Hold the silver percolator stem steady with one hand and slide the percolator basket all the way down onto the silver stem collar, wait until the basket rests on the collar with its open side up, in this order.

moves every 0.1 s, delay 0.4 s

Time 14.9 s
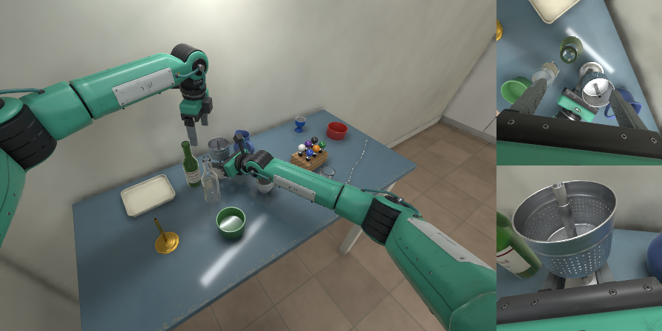C544 R470645407427544553559500581036e584612320 L462603393496600501515500599095e403552322

R523485481
R524482481500500500512
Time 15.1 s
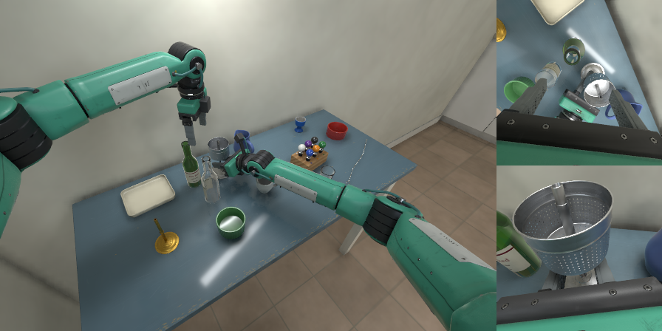C544 R472644406427544553559500581036e587612318 L462602393496600500515500599095e403552322

R524478481
R524474482500500500513
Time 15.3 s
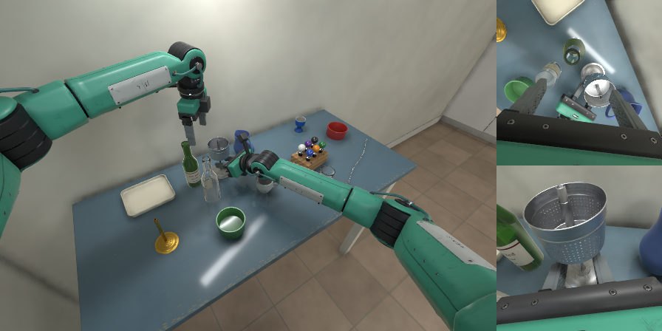C544 R476641403427543553559500581036e593612316 L462602393496600500515500599095e403552322

R522474482
R518477485500499500505
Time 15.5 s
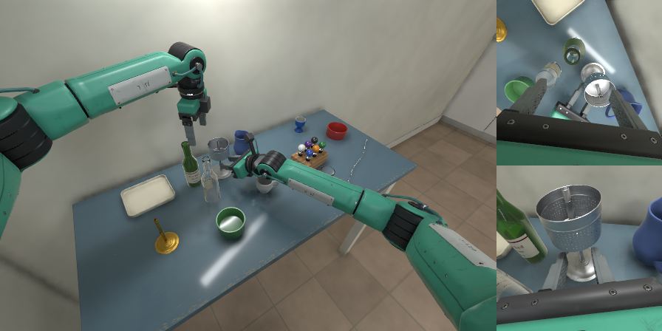C544 R481639399427544553559500581038e599612314 L462602393496600500515500599095e403552322

R512484490
R507490494500500500500
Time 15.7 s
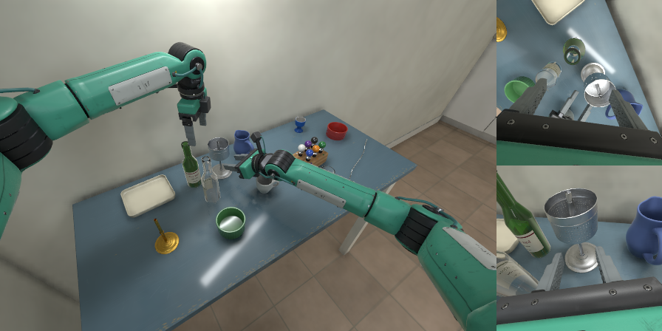C544 R487634395427544553559500581058e605611312 L462603393496600500515500599095e403552322

hold
hold
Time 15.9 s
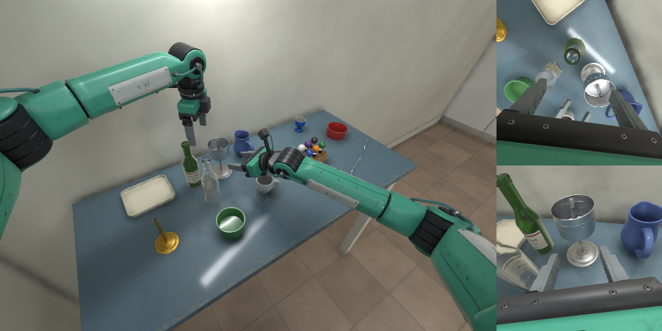C544 R491628392427544553559500581066e610609310 L462602393496600500515500599095e403552322

hold
R500499499
